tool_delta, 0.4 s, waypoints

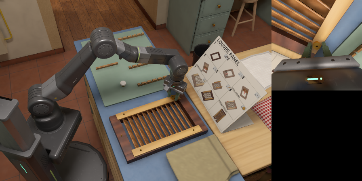R 203 1064 857, 0 100 0, -84 0 54, 33. Base. Camera 2001, 0 76 65, 100 0 0

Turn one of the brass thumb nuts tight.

R499500500500500403500 B500500500
